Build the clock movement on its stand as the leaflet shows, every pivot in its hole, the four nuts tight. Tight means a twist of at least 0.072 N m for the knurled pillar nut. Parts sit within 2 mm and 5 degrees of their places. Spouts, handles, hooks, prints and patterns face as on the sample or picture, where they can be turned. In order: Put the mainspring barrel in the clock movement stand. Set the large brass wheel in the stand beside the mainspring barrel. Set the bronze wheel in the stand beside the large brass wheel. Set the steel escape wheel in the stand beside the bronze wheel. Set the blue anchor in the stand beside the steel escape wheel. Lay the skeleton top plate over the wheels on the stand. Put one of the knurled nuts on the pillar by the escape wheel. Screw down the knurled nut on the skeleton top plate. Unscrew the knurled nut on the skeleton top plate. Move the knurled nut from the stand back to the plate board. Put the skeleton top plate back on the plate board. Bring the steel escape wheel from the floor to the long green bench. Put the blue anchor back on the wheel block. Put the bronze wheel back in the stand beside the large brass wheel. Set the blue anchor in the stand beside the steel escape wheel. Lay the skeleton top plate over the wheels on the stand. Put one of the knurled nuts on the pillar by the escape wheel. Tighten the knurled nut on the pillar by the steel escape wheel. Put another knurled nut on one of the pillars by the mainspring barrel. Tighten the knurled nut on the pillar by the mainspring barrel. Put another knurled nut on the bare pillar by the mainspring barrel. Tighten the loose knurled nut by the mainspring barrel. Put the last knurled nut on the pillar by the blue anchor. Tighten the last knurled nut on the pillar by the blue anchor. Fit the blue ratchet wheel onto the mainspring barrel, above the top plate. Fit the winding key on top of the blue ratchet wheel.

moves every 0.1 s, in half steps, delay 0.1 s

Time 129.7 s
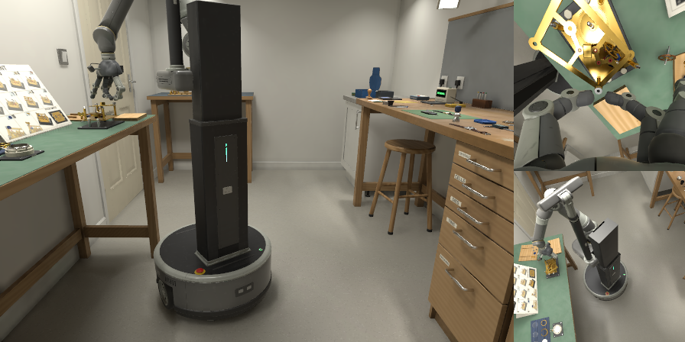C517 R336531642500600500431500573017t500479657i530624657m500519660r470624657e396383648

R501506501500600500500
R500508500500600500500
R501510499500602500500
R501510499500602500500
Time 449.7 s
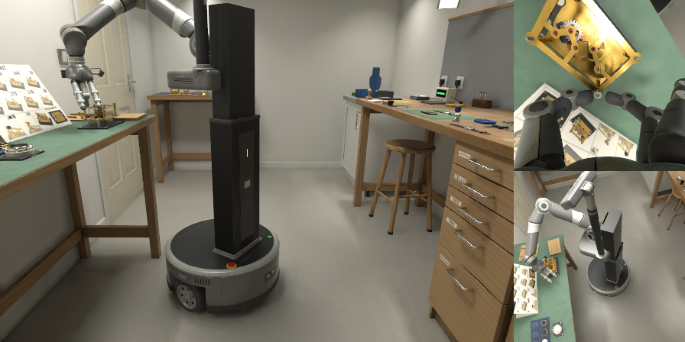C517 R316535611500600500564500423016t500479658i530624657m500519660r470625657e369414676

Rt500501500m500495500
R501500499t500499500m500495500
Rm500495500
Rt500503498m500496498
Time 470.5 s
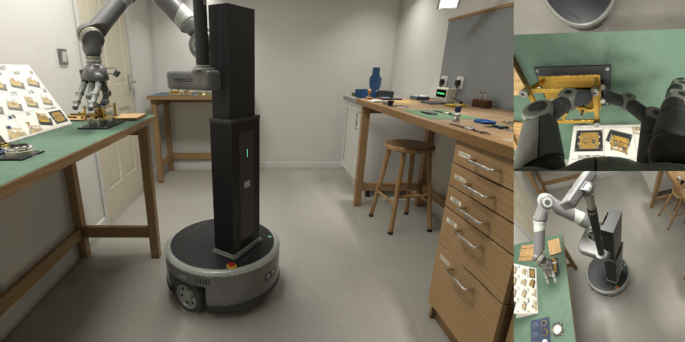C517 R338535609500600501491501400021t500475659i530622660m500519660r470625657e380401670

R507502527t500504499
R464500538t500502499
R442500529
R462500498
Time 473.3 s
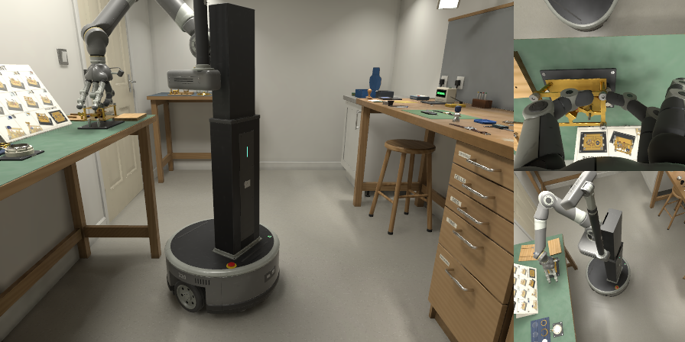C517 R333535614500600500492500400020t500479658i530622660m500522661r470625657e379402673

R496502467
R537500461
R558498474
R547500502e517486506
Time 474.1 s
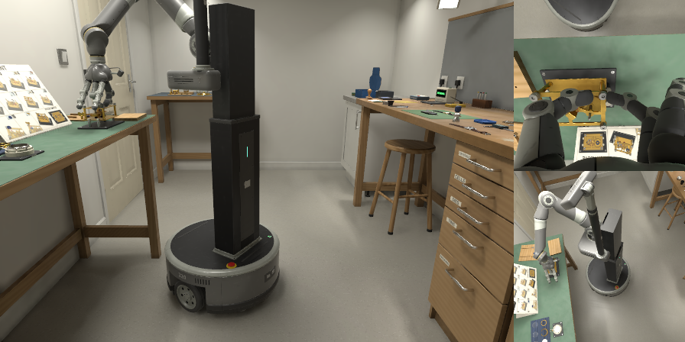C517 R333535614500600500491500400020t500478658i530622660m500522661r470625657e379402674

R492502480
R519500476
R530502488
R521502499
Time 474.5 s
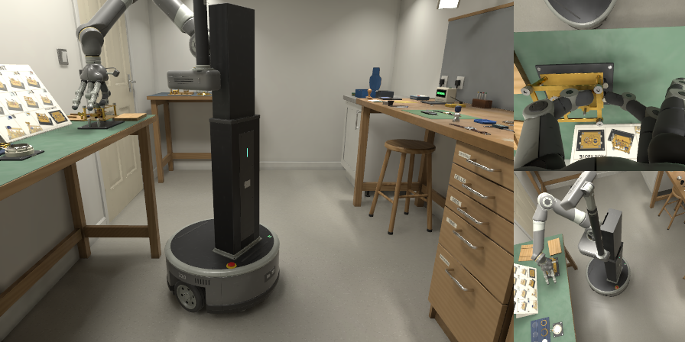C517 R335535611500600501491501400018t500478658i530622660m500519660r470625657e379402672

hold
hold
hold
Rt500505500i500503497m500495500
hold
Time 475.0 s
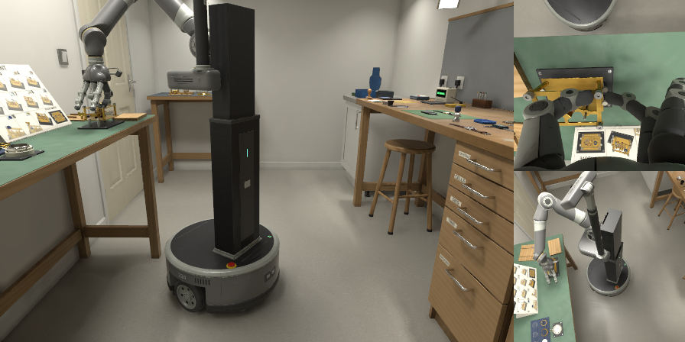C517 R335535611500600500491500400016t500479658i530622660m500518660r470625657e379402672

Rm500495500
Rt500499500m500495500
Rt500501498i500503497m500496498r500499501
Rt500507495i500500499m500488492r500494505
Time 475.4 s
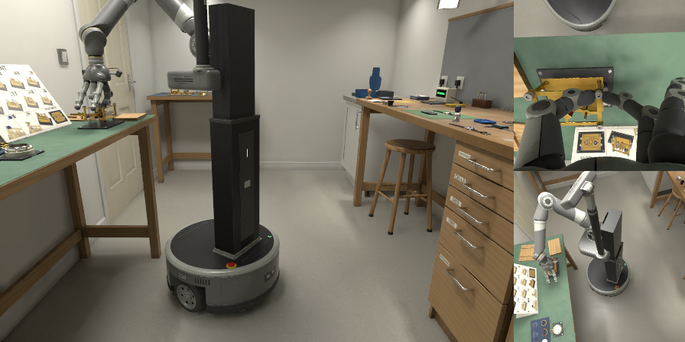C517 R335535611500600500491500400010t500480658i530621660m500514661r470625657e379402672

Rt500513492i500497503m500481487r500493506
Rt500514492i500494505m500480487r500492506
R500500500500520500500t500514492i500494505m500479487r500492506
R499502499500552500500t500514492i500493505r500492506
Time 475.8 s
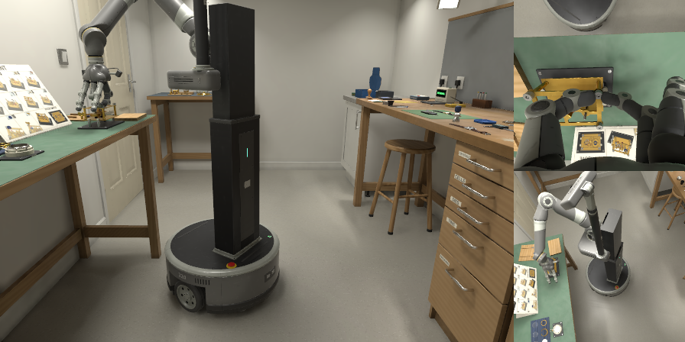C517 R335535611500600500485500401007t500482657i530615666m500513659r470616664e379401671

R499502499500576500500i500495504r500492505
R499502499499584501500i500496503r500492505
R499502499499584501500r500492505e506490483
R499502499500584500500r500492505
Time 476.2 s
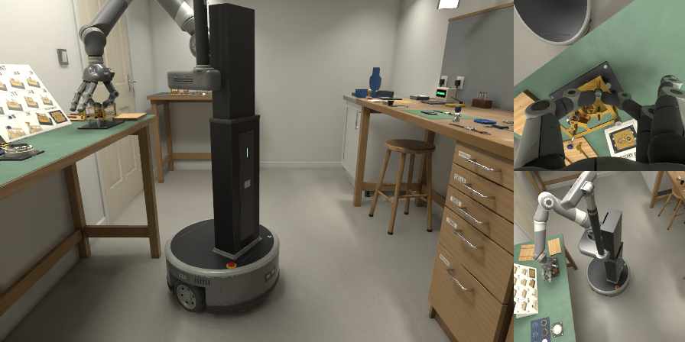C517 R335535611500600500432500427007t500482657i530609670m500513659r470606670e381399667

R499502499499564499500r500492505
R500502497500530500500r500493504
R501502496500508500500
hold
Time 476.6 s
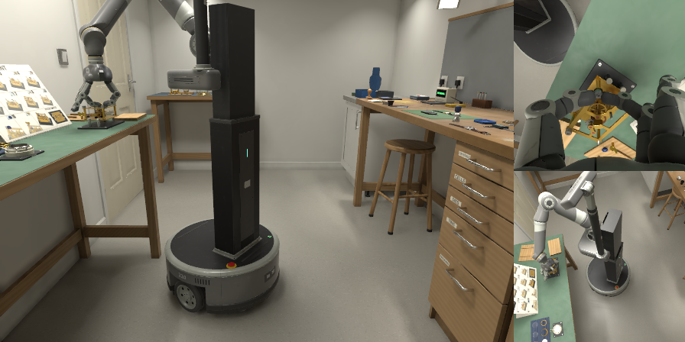C517 R335535612500600500414500450007t500482658i530608670m500513659r470598676e382397665

hold
R500500500
hold
hold
hold
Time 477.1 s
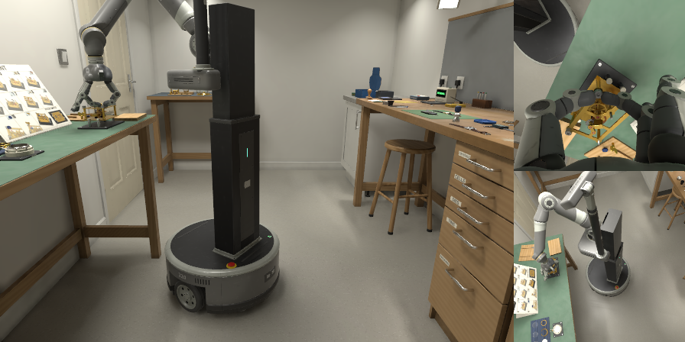C517 R335535612500600500414500449007t500482658i530608670m500513659r470597676e382397665

R500500500
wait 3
Rt500510494m500485491
Rt500503499m500495498
Rt500499500m500501500
Rt500497500m500502500
Rt500496500m500504500
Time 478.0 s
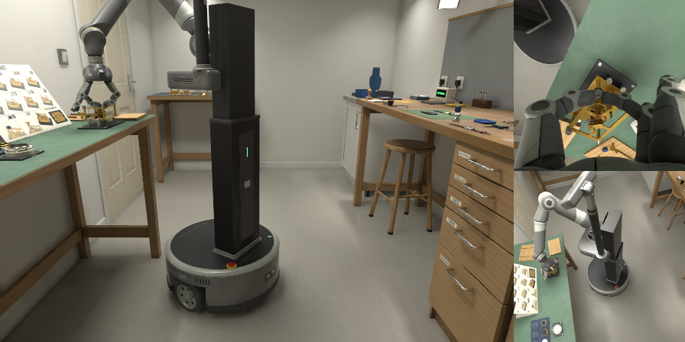C517 R335535612500600500414500450008t500481658i530608670m500513659r470597676e382397665

Rt500496500m500504500
Rt500497500
Rt500499500i500507495m500503500r500511494
Ri500511491r500516490
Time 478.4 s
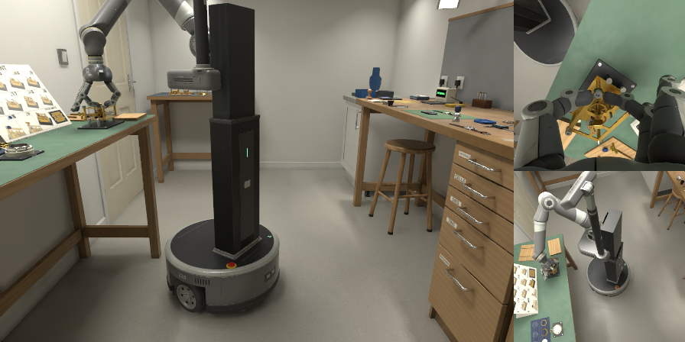C517 R335535612500600500414500450016t500477658i530608670m500517659r470597676e382397665

Rt500501500i500510492r500516490
Ri500509493r500515489
Ri500508493r500513490
Ri500509493
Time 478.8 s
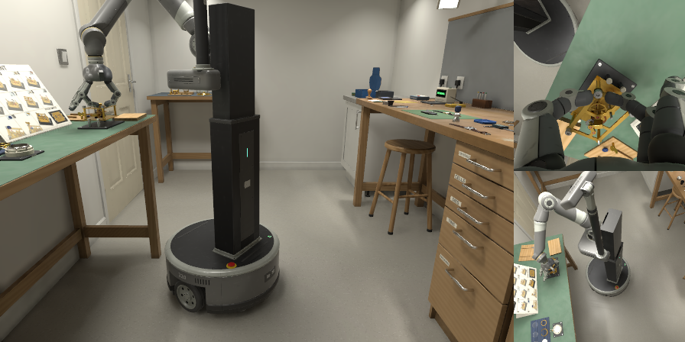C517 R335535612500600500414500450017t500478657i530617664m500519660r470617663e382397665

R500496500i500505496m500501500r500505496
R501486499i500505496r500502498
R499476501500504500500i500503497r500501499
R488472517500512500500
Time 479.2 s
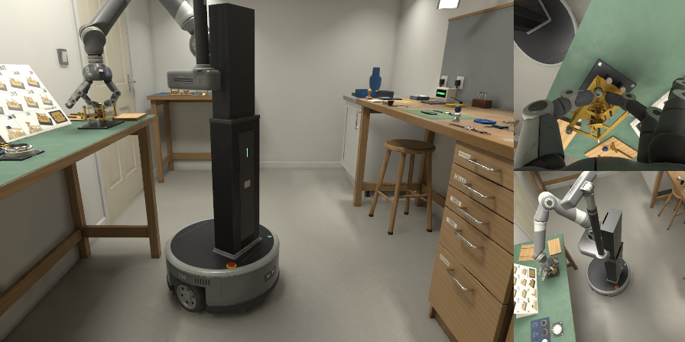C517 R335533612500600500413500450018t500478657i530624658m500520660r470624658e384396665

R475474535500522500500i500502498
R459482562499534501500i500504496
R446488583499546501500
R439496595500554500500
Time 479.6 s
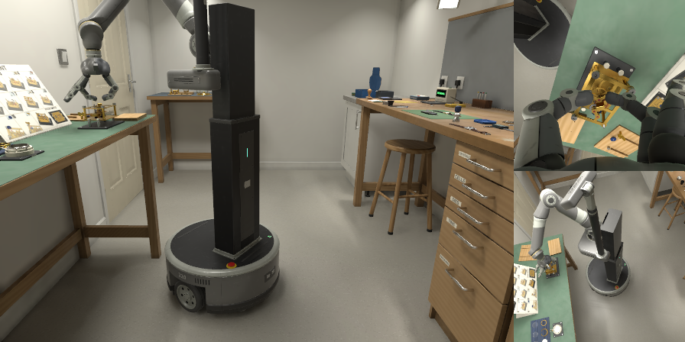C517 R328528622499600500405499469018t500478657i530622659m500520660r470624657e387394669

R436502598500556500500
R436506598500556503500e488518531
R435508599500556503500
R435510599501556501500
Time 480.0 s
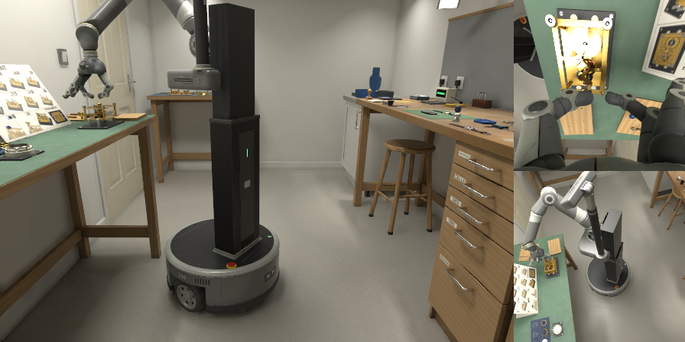C517 R314529643499600500401499512018t500478657i530622659m500520660r470624657e384398676

R435512599501556501500
R435514597501556501500
R436516598503554503500
R438518597503554503500
